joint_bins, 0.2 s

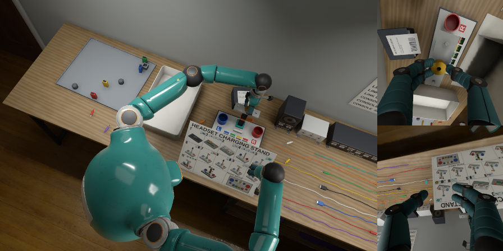R joints 129 68 -94 102 -66 75 106, 498 -139 329, 19 16 -97, -67 74 -1, 47, tips 0 -33 146, 12 31 146, -12 31 146. L joints 105 47 -75 55 -83 96 -85, 616 210 227, -3 0 -100, -44 -90 2, 20, tips 0 18 145, 12 -18 146, -12 -19 146. Torso joints 458. Base. Camera 55 -317 1492, 18 38 -91, 95 -32 6

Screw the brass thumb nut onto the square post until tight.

128 128 128 128 128 128 128 94 128 128 128 128 128 128 128 128 128 127 128 131 129 126 129 41 11 128 130 129 128 127 129 128 128 128 128 128 128 128
